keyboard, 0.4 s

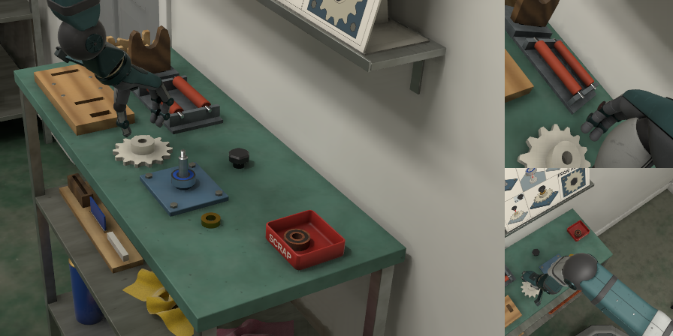R -176 726 1352, 2 100 2, 74 -2 67, 50, tips 15 15 124, 24 79 125, 6 80 125. Camera 789, 2 52 86, 100 -3 0

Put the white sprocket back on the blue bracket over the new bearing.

> d1 f2 x1
